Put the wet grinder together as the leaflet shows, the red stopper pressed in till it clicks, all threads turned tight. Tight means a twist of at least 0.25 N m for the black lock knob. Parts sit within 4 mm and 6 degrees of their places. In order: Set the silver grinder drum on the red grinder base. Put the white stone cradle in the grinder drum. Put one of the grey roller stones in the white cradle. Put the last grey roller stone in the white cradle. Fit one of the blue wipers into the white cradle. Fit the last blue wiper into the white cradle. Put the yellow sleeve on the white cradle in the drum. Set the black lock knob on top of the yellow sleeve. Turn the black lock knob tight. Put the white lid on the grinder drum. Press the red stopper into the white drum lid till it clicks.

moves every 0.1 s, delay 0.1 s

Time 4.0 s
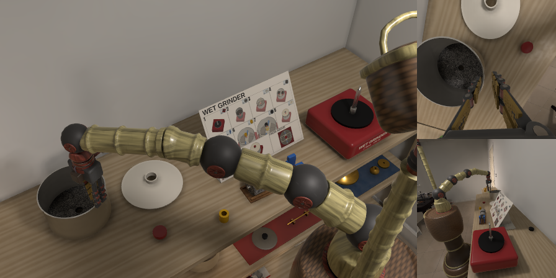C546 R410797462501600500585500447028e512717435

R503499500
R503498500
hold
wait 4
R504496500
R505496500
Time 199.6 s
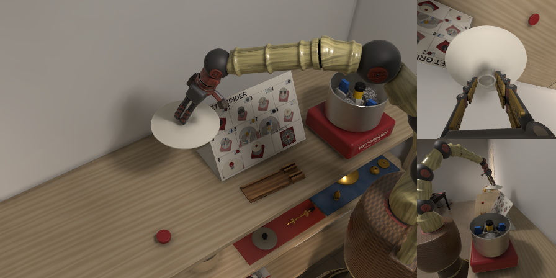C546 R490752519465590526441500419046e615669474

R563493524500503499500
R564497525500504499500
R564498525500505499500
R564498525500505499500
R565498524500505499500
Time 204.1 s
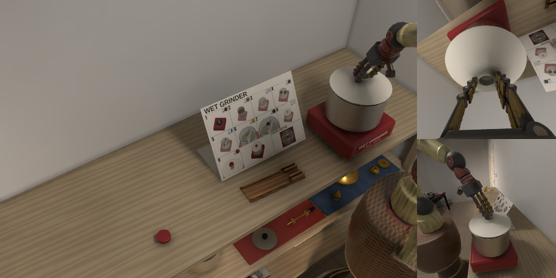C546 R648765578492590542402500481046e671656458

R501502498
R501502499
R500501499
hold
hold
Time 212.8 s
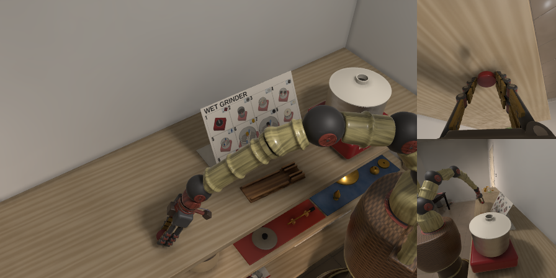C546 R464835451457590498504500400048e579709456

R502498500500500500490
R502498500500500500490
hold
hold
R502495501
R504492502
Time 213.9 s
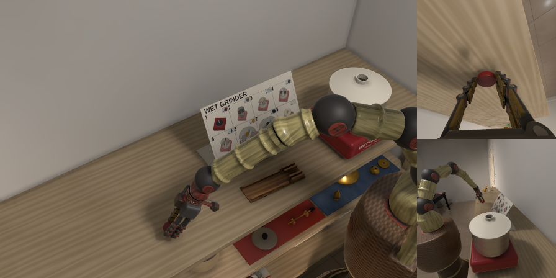C546 R472827457456590499502500400047e585701458

R547475532500505499500
R550475535500506499500
R552477536500506499500
R552477536500507499500
R552477536500507499500
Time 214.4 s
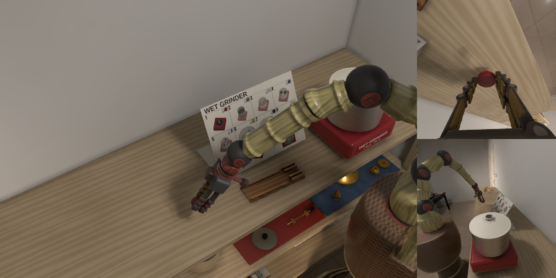C546 R497815474456590503492499400047e603684464

R552476536501508499500
R553477536501508499500
R552476536500508499500
R552476537500509499500
R552476537500510499500
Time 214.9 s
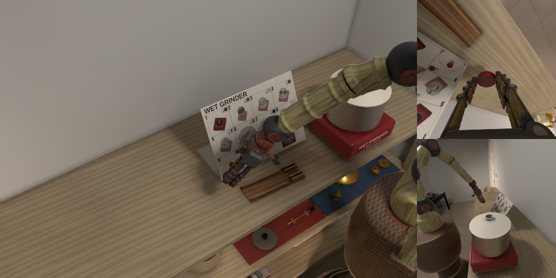C546 R525803493457590509478499402047e626670469

R552477537501510499500
R552476537501511498500
R552476537500512498500
R552476538500512499500
R553477538501513499500
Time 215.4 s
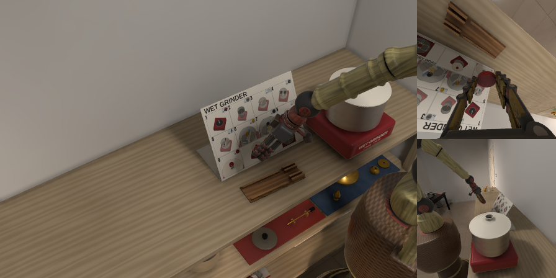C546 R552791512460590517460499409047e650661468

R553476537501514499500
R553476537501514499500
R553476538500515499500
R553476538500516499500
R553476538501516498500
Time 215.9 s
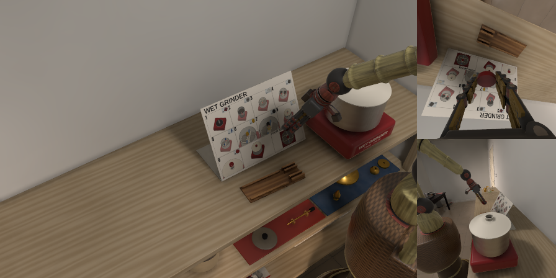C546 R579780531465590526438498421047e669658460

R554476538501516498500
R554476538501517499500
R554476537500517499500
R553476537500517499500
R553476538501517498500
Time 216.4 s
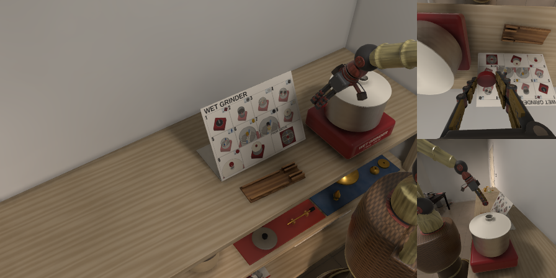C546 R607768550474590534418498442047e677656451

R554477538501517498500
R554478537501517499500
R553482536501516499500
R550486534500515498500
R543492529500512498500
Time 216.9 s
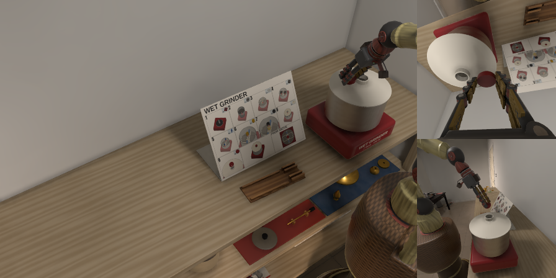C546 R634758569485590541405499468047e674655449

R534497524501510499500
R524502516501507499500
R516504510501504499500
R508506504
R503506501500501500500
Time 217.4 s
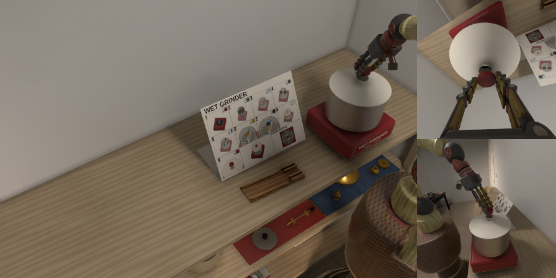C546 R647758579492590542402500480047e672655455

R501504499
R501502500
R501501499
R501501499
hold
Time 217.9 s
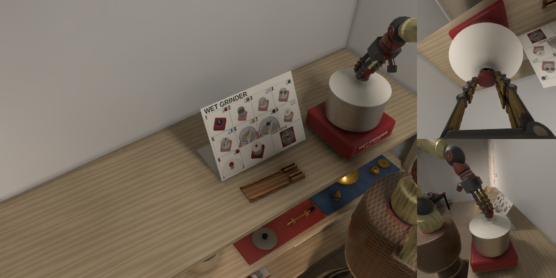C546 R648761579492590542402500481047e671655457

hold
hold
hold
hold
R500499498
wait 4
R500499498
R500500498
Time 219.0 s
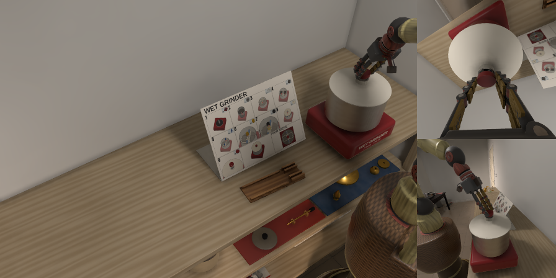C546 R648761579492590542402500481047e671655457

R501502499
R501503499
R501504499
R501504499
R501504499
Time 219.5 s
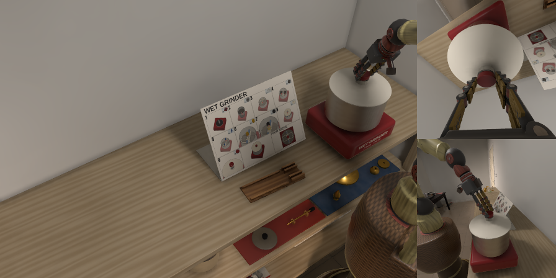C546 R647763578492590542402500481047e671655457

R501504498
R501504498
R501506497
R501508497
R501510497
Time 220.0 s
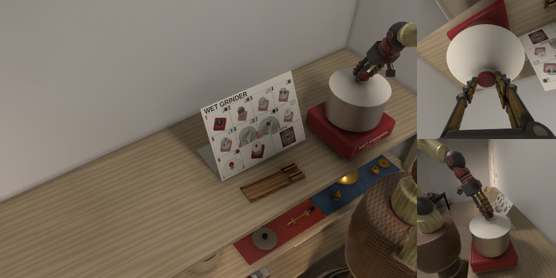C546 R647765578492590543402500481047e671656457

R501513496
R501515496
R501516496
R500499500499500500500
hold
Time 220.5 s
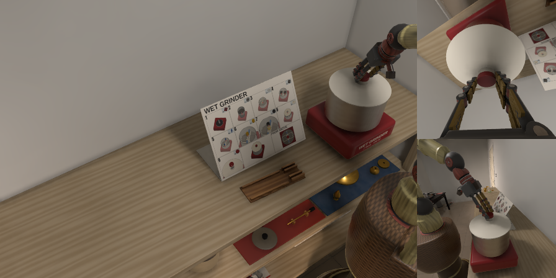C546 R648765578491589545402500481047e671656457

hold
R501499499499500500500
hold
hold
R501499498499500500519
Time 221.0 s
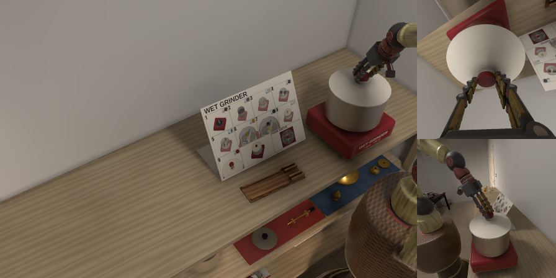C546 R647765579492590543402500481047e671656457

hold
hold
hold
hold
hold
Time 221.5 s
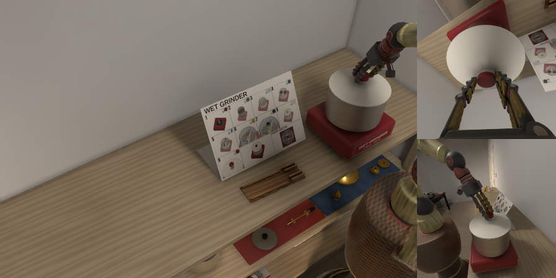C546 R647765578492590543402500481054e671656457

hold
hold
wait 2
R501495498
R501490496499500500500
R502482493498500499500
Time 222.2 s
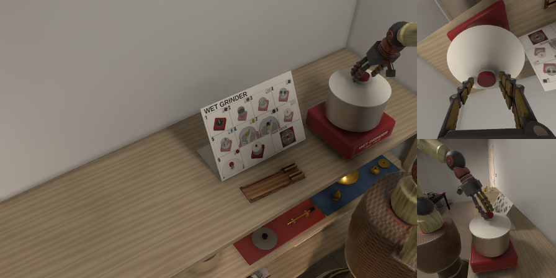C546 R647764578492590542402500481066e671656457

R502476490498500499500
R503468487497500500500
R503463485496500500500
R504461485496500499500
R503462485496500499500
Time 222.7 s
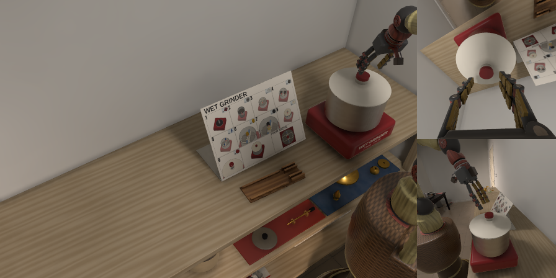C546 R649749572493592538402500481066e673655449

R503466487
R503473490497500500500
R502481493
R502487496
R502494497499500499500
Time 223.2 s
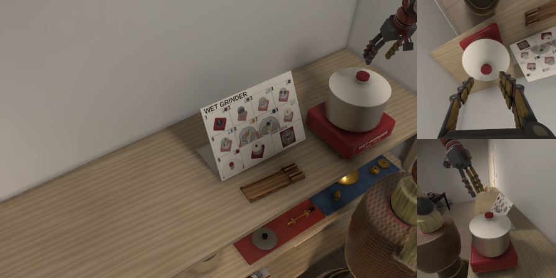C546 R649735567493594534402500481066e674654443

hold
hold
hold
hold
hold
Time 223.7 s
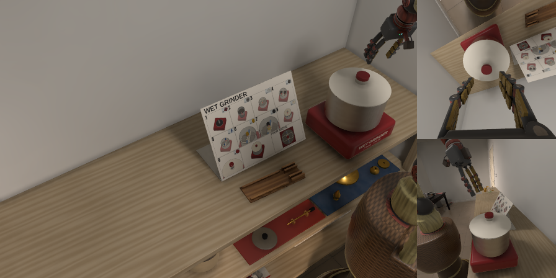C546 R650734566494594533402501481066e674654442

hold
hold
hold
hold
hold
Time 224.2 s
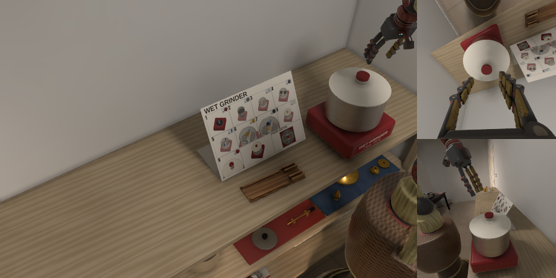C546 R650734566494594533402501481066e674654442

done
